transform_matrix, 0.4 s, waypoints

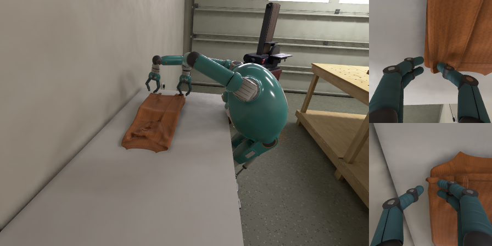R 717 -144 84, 20 0 -98, -98 1 -20, 26, tips 0 -22 146, 12 21 146, -12 21 147. L 464 -146 80, 6 0 -100, 100 -1 6, 26, tips 0 22 145, 12 -21 147, -12 -21 147. Base. Camera 285 1285 622, 10 -87 -49, -99 -14 4
right matrix: -0.006 -0.979 0.203 0.717 -1.000 0.005 -0.003 -0.144 0.001 -0.203 -0.979 0.084; gripper: 0.026; thumb: 0.000 -0.022 0.146; index: 0.012 0.021 0.146; middle: -0.012 0.021 0.147
left matrix: 0.005 0.998 0.056 0.464 1.000 -0.005 0.004 -0.146 0.004 0.056 -0.998 0.080; gripper: 0.026; thumb: 0.000 0.022 0.145; index: 0.012 -0.021 0.147; middle: -0.012 -0.021 0.147
base: 0.000 0.000 0.000

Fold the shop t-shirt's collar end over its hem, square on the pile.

right matrix: 0.390 -0.876 0.285 0.712 -0.911 -0.413 -0.022 -0.110 0.137 -0.250 -0.958 0.138; gripper: 0.027; thumb: 0.000 -0.023 0.146; index: 0.012 0.022 0.146
left matrix: 0.423 0.900 0.108 0.467 0.904 -0.427 0.017 -0.108 0.061 0.091 -0.994 0.135; index: 0.012 -0.022 0.147; middle: -0.012 -0.022 0.146
